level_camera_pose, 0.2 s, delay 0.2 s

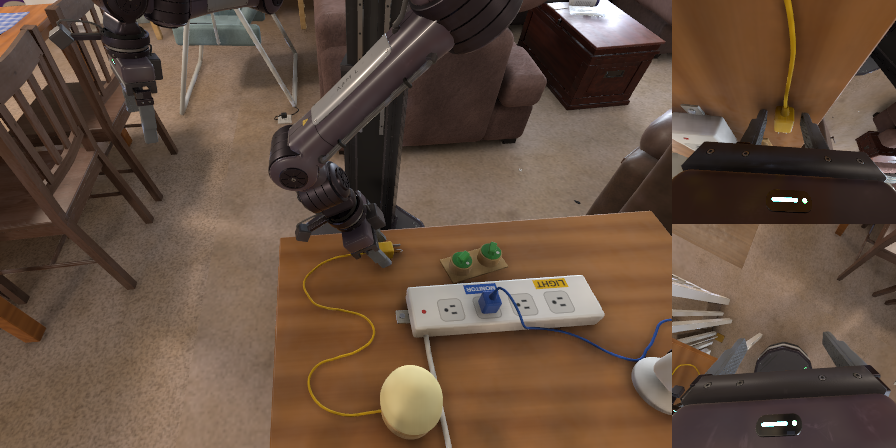R -377 397 595, -21 97 -14, -56 0 83, 110. L 61 604 438, 48 87 4, -9 0 100, 48. Base. Camera 1382, -4 77 64, 100 5 0
R406599399479597486444500583110 L515651359548587504491500600048 B500500500

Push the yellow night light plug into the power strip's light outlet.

L515651359549587504491500600008
